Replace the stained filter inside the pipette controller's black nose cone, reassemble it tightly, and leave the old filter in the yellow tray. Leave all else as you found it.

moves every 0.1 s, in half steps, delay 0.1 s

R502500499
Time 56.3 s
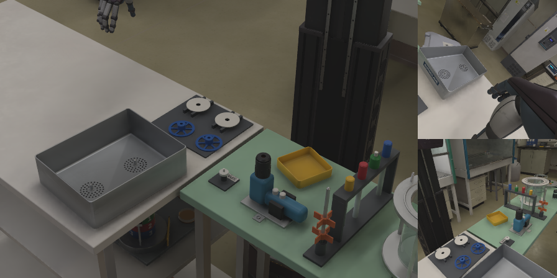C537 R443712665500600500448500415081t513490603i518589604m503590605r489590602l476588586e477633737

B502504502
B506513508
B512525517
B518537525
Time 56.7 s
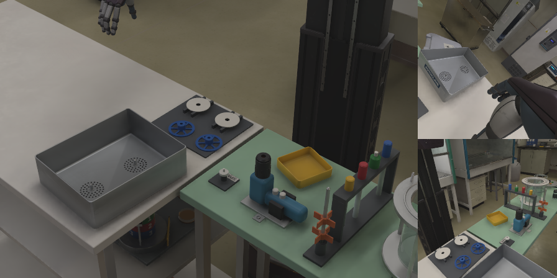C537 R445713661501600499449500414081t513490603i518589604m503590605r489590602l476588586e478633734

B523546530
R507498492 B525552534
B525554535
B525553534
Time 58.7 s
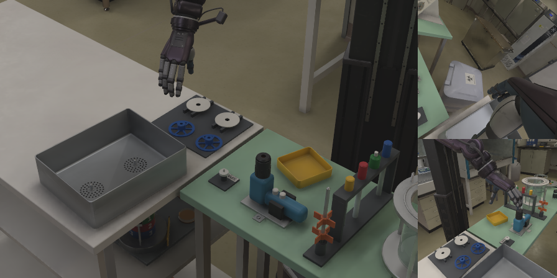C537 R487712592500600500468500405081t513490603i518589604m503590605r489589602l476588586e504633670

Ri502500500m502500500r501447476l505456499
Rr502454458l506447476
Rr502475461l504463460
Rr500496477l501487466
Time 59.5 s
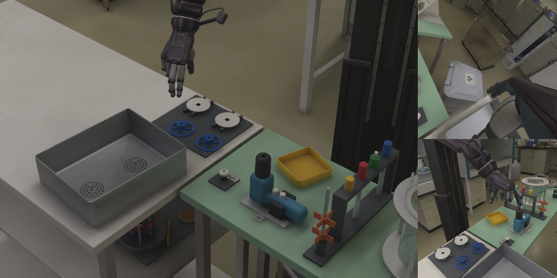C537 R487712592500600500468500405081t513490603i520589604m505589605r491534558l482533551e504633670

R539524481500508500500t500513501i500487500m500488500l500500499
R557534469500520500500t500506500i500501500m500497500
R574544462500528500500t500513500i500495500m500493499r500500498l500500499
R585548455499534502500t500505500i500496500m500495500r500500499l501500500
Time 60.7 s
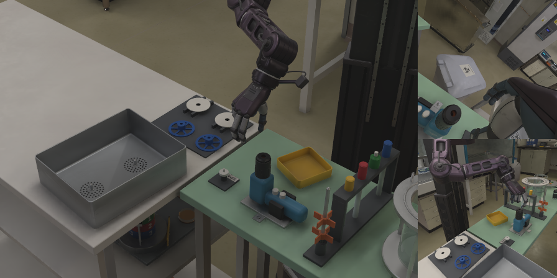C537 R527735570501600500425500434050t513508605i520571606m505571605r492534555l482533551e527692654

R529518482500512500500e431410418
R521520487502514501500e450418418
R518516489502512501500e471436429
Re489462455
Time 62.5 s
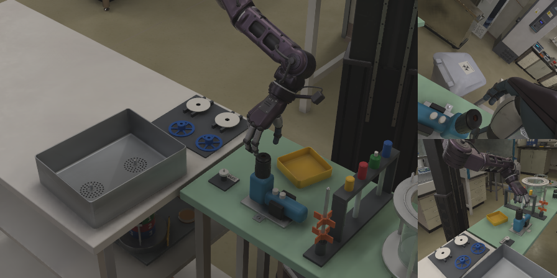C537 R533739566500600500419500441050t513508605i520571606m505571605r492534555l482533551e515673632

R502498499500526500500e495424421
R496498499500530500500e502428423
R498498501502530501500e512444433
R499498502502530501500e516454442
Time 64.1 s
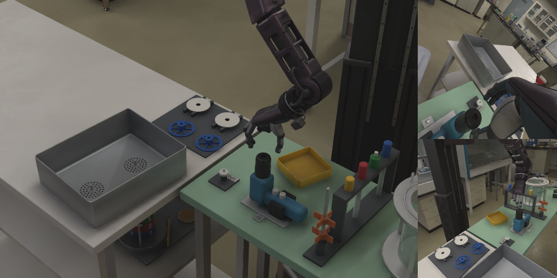C537 R533740566500600500408500540050t513508605i520571606m505571605r492534555l482533551e528649595

R499538504500532500500
R499538504500530500500
R501534502500528500500
R504528501500522500500
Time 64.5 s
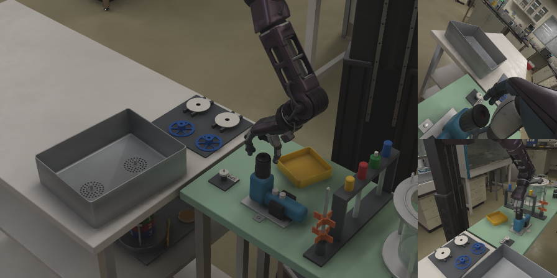C537 R533747566500600500418500557050t513508605i520571606m505571605r492534555l482533551e533655593

R504522501499518502500
hold
R502502501500504500500
hold
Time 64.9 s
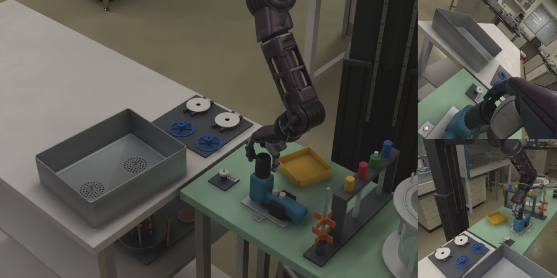C537 R533752566500600500426500567050t513508605i520571606m505571605r492534555l482533551e535660593

Rt500505500i500495500m500495500
hold
Rm500495500
Rt500504500i500495500m500495500
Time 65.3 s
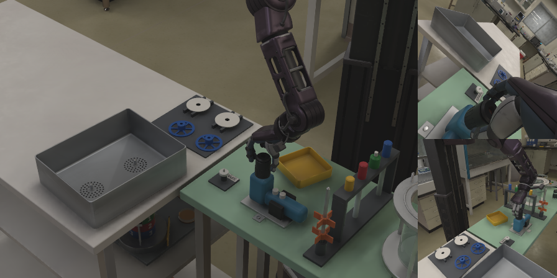C537 R533752566500600500426500568044t513511605i520567606m505568605r492534555l482533551e535660593

Rt500504500i500495500m500495500
Rt500504500i500495500m500495500
Rt500504500i500494500m500495500
Rt500499500i500494500m500495500
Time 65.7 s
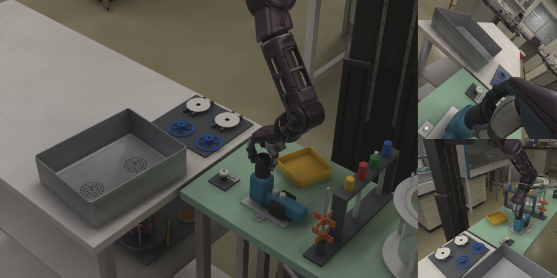C537 R533752566500600500426500567034t513515605i520562606m505562605r492534555l482533551e535660593

Rt500501500i500499500m501500500
Rt501516497i499493498m500494498r500500499l500500499
Rt503532490i498487496m499488495r500500498l500500498
Rt504540483i498481493m499482492
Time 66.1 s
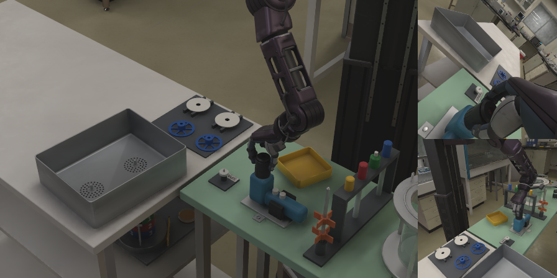C537 R533752566500600500426500567032t513515605i520560606m506560605r492534555l482533550e535660593

Ri498480493r500500497l501500498
Rt506538483i498478493m500481492l501500498
Rt505535485i498480493m499482493r500500498
Rt504528490i498484495m499486495r500500498l500500498
Rr500500498l500500498
Rr500500498
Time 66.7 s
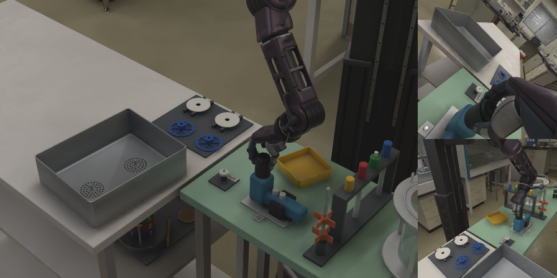C537 R533752566500600500426500567028t512518604i521559605m505559605r492533551l482533546e535660593

Rt505529490i497485496r500500498l500501498
hold
R499498502
Rt505532488i498482495m500485495r500501499l500501498
Rt506536485i498480493m500483493
Rt506539482i497479492m500481492
Rr500501499
R500498500499498502500m499482492
R502498501499490502500t507539482
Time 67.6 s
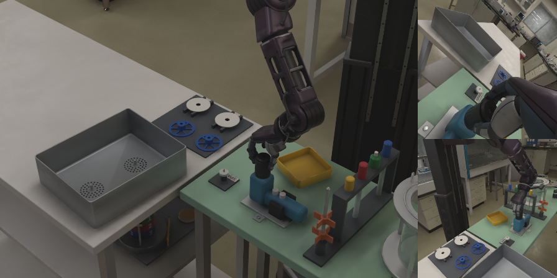C537 R533752566500600500426500567028t512517604i519558605m506558605r492534548l482535543e535660593

R502498501500480500500
R502498501500470500500r499501500
R500498500500460500500
R500498500500448500500e493478496
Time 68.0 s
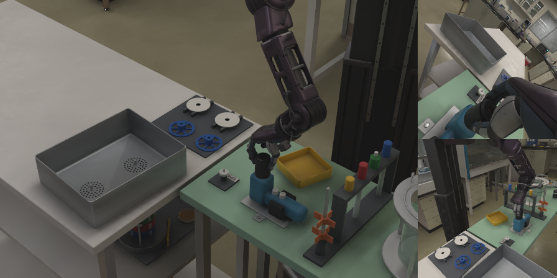C537 R533752566500600500418500558028t515518604i518559605m505558605r492535547l482535543e535659593

R501496498500438500500t501539483
R501496498500428500500e474486515
R499498496500418500500t495538483i500478492m500485493e457502537
R501498496498404499500e442512560
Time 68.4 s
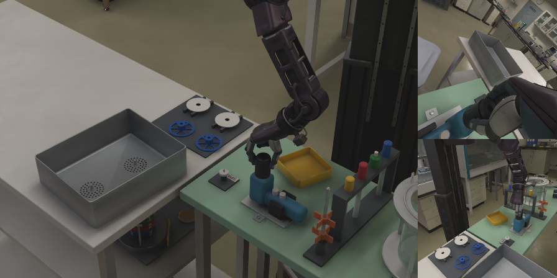C537 R533752567500600501402500522027t521518604i518559605m504556605r491536547l482535543e532655594

R503498497498390499500t494539483e431518582
R504498499498382499500e429518596
R504498501498380499500e433514605
R503498503500378500500e441508603
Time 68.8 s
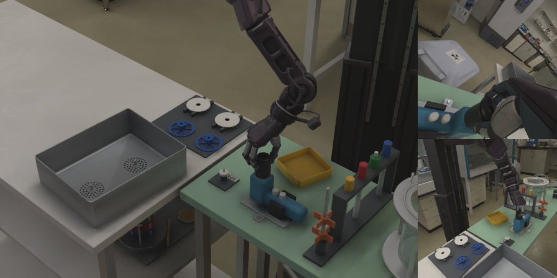C537 R533752566500600501412501453028t512518604i520559605m503558605r491536547l482535543e520658608

R501496502499378502500t504538483i497479493m501481492e454498590
R501496502498380501500
R501496502498380499500
R503498503500380500500
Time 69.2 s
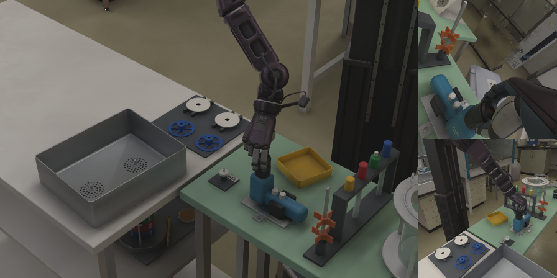C537 R533752566499600500474500403028t510518604i521559605m505559605r491536547l482535543e511658624

R503496503500378500500t506538484
R501496502501380498500e508498481
R501498504502378499500t508538484
R501498504502380501500
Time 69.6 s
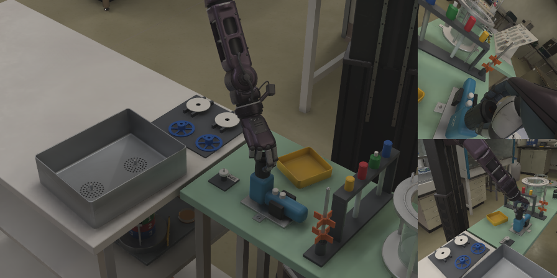C537 R533752565500600499561499421028t509518604i521558605m506559605r491536547l482535543e511656622

R501498504501382502500
R501498504502380501500
R501498504502384501500
R501498504502396501500t507538483
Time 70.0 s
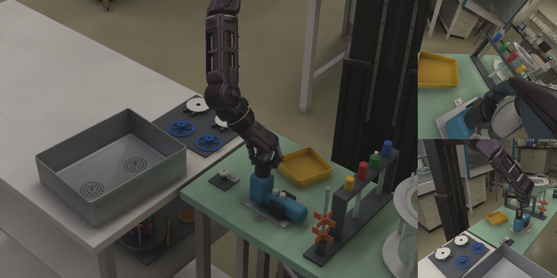C537 R533752565500600500598500481028t511518604i521559605m506559605r491536547l482535543e518660612

R501498504502414501500
R501496504502448501500
hold
Rt508538482
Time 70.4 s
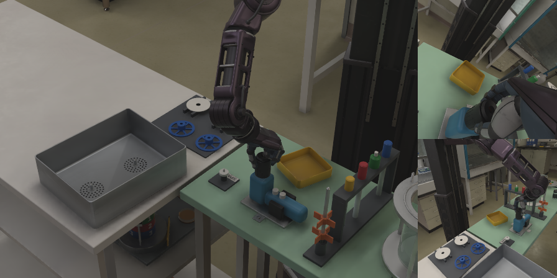C537 R533751565500600500592500539028t511518604i521559605m505559605r491536547l482535543e529666601

hold
hold
R503498503500500500500
Rt509539482i496478492
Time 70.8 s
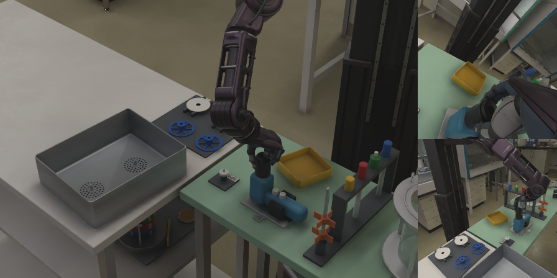C537 R533751565500600500591500541028t511518604i521559605m505559605r491536547l482535543e530666601

hold
hold
R503498503500500500500
hold
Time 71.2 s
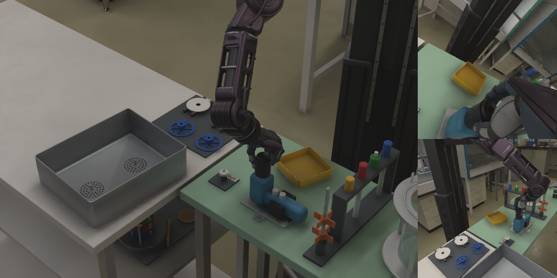C537 R533751565500600500591500541028t514518604i518559605m505558605r491536547l482535543e530666601

hold
hold
R499498504500504500500t503529490i500484495m500487495
R498498506499506502500t501509498i500495499m500496499
Rt500499500i500501500m500501500
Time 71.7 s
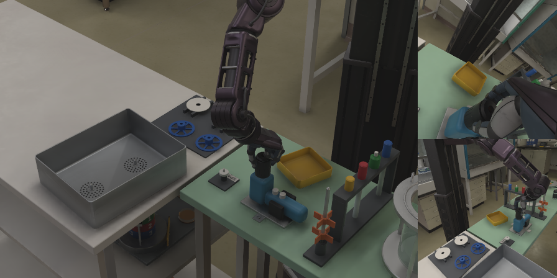C537 R533751565501600500591499542028t514518604i518559605m505558605r491536547l482535543e530666601

R498498506t500497500i499503500m500503500
R499498504500504500500t501494500i499505500m500505500
R501498502500510500500t500491500i500509500m501509500r500499504l500499501
R502498501500534500500t499495500i501507500m501509500r500499503l500498505
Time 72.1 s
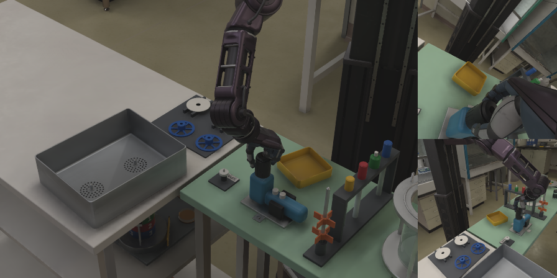C537 R532751566500600500592500539038t514513605i518564606m505563606r491536547l482535543e529666602

R504498501500564500500t499499500i501502500m501505500r501498504l500499504
R504498501500592500500t499502500i501499500m500500499r500499504
R504498501498610499500m500498500r500499504l501500503
R504498501498618499500r500500503l501499503
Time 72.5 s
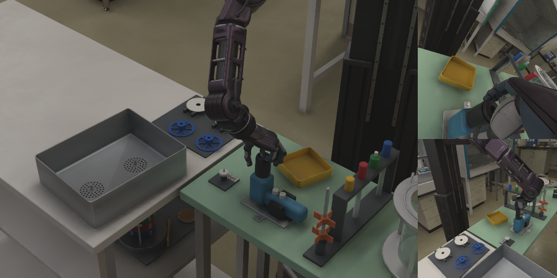C537 R532752566499600501600500503046t513510605i519568606m506570605r492534552l481533547e521663609

R504496501498622499500m500499500
R504496501498622499500r500500501
R504496499498622499500l500500501
R504498499498622499500
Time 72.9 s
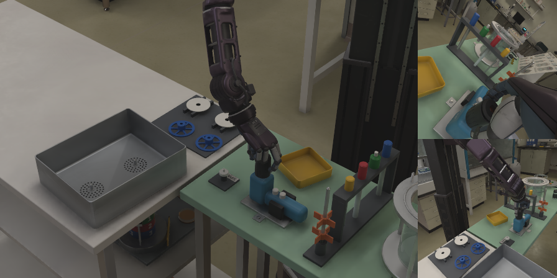C537 R533751566500600500563500422044t513511605i519568606m506568605r492534555l482532550e510655623

R502498499498620499500e496496507
R500498500500620500500e501528519
R499500504502620501500
R499500504501620502500
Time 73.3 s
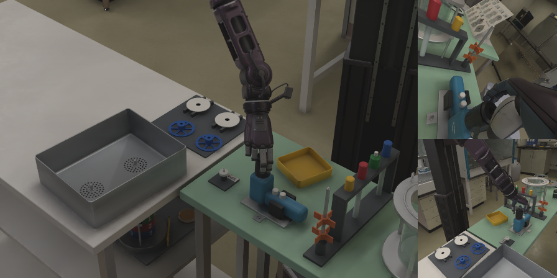C537 R533751566501600500485500401044t513511605i519568606m506568605r492533555l482533550e510658625

R500500500499618502500e531544468
R502500499499620502500e540538450
R501500496499620502500e548534439
R503500497501620502500e554510420
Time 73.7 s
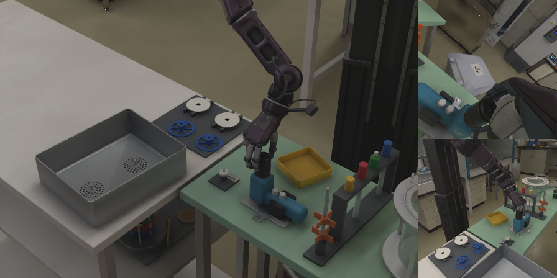C537 R533751566501600500417501444044t513511605i519568606m506568605r492533555l482533550e517666617

R502500499501620502500e560478397
R501496496499620502500e565464396
R500494494499618504500t500505500i500495500m500495500e563474417
R500496494499606502500e553486443
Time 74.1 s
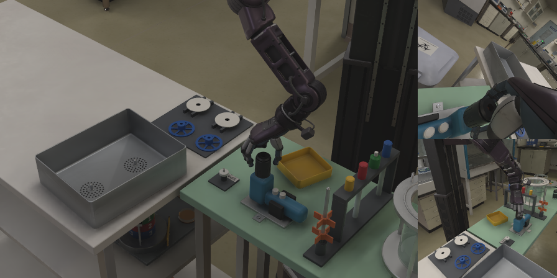C537 R533752567501600500401501513044t513511605i519568606m506568605r492533555l482533550e526663603

R501498496499588502500i500495500m500495500e541494462
R501496498500552500500t500504500i500494500m500495500
R501498498500522500500t500499500i500494500m500495500
Ri500494500m500495500
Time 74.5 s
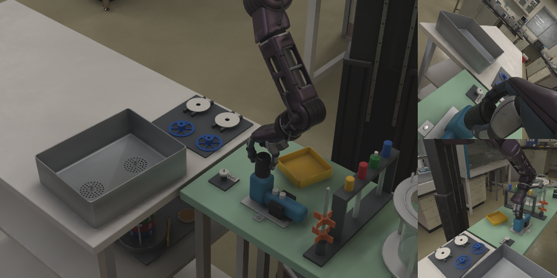C537 R533751566500600500426500567033t512515605i519561606m505561605r492533555l482533550e534661595

Rt501501500i500498500m499500500
R504498499t501511498i500496499m500498499l500500499
R504498499500482500500t502519496i499492497m500494497r500500498l501500498e500488494
R502498499500454500500t502523494i499488496m500490496
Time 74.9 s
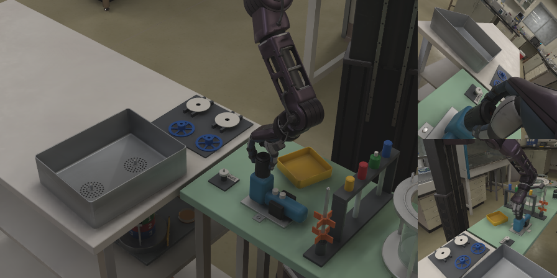C537 R533751566500600500426500567031t512515604i520559606m505560605r492533555l482533550e534660594

R502498501500422500500t501520495r500500497l501500498e485468500
R501498502500398500500t501520495i499487497m500489497l501500498
R503498503500384500500r500500498e454486536
R503498503500380500500t502521495i498488497r500500498l500500498e434508566
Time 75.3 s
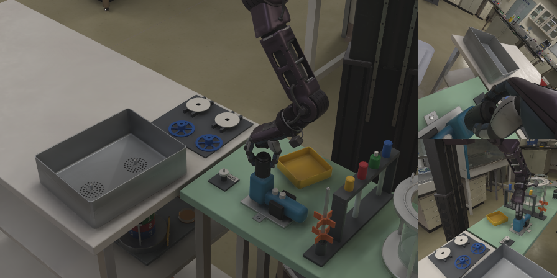C537 R532751566500600500404500527029t512516604i520558605m505559604r492533552l483533547e532656594

R503498503500380500500e427520589
R505498504500378500500t501521495r500500498l500500498e429520602
R505498504498380499500e433514609
R503498503498380499500r500501498l500501498
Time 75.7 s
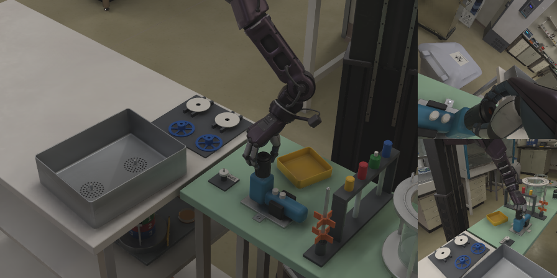C537 R533751565500600501421500439029t513517604i520558606m506559605r492533550l482533545e516659614

R503498503498378499500
R501498502500378500500
R501498502500378500500
R501498502500378500500r500501499l500501499
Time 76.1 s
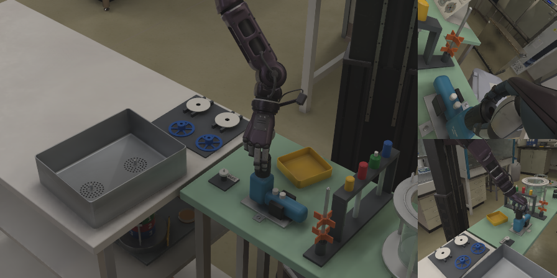C537 R533751565500600500481500402029t512517604i520558606m506559605r492534549l482534544e511655622

R501498504500380500500
R499498504502380501500
R499498504502380501500
R499498504502380501500m499489496r500501499
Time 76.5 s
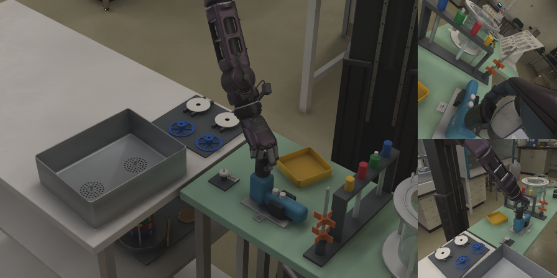C537 R533751565500600500561500420029t512517604i520558606m506559605r492535548l482535543e510655622

R499498504500382500500
R497498503500382500500
R498498501502390501500
R499498502502402501500
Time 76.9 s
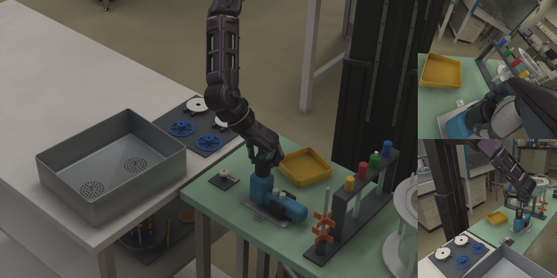C537 R533751566500600499600500490029t512517604i520558606m505559605r492536547l482535543e518661611

R500498500502432501500t501510498i500493498m500494498
R500498500500466500500t501500500i500500501m500499500
Rt500498500i500502500m500502500
Rt500496500i499504500m500504500
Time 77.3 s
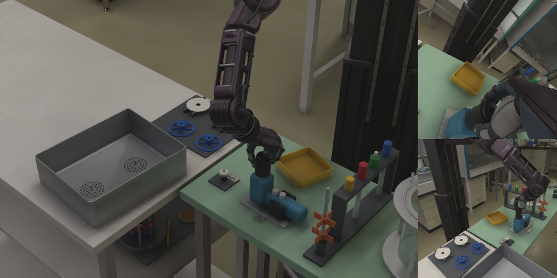C537 R533751566500600500592500540030t511517604i520559606m505560605r492536547l482535543e529665602

R502500501499520502500t501493500i500509499m500507500r500500501l500500501
R502500499499548502500t501495500m500507499r500497503l500499504
R504498499500580500500t501498500i500504500m500504500r500498505
R504498501498604499500m500501500r500499503
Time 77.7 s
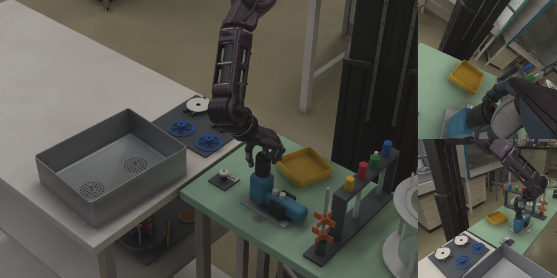C537 R532751566499600500596501527043t512511604i520567606m505567605r492535548l482534544e526664604

R504498501498616499500i500499500r500500502l501498503
R504496501498620499500m500499500r500500502l501499503
R504496499498622499500
R504498499498622499500r500500502
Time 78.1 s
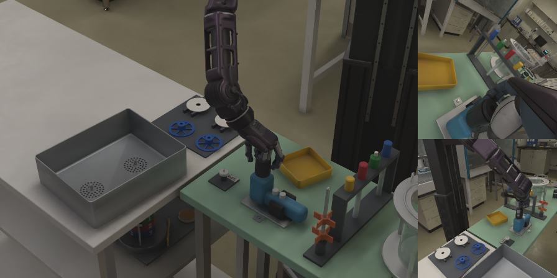C537 R532751566499600500589501455044t512511604i520567606m505568605r492534552l482532548e514659618

R504498499498622499500r500500502l500500501
R504498499498622499500e494486505
R500498500498620499500e498512512
R499500504500620500500r500500501
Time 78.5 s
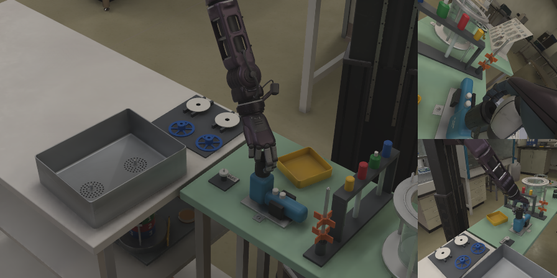C537 R533751565500600500526499403044t512511604i520567606m505568605r492533554l482532550e510653623

R499500504502620501500
R500500500501620502500
R501500498501620502500e535542460
R502500499499620502500e543536446
